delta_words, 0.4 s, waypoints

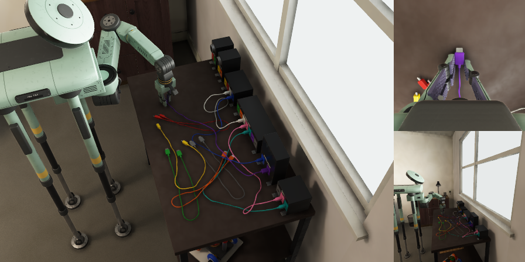R -191 1462 1407, -7 99 10, 78 -1 63, 19. Base. Camera 1483, -2 77 64, 100 3 0

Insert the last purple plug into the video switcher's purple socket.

R right 9 up 52 near 10 cw 3 close 19 B500500500
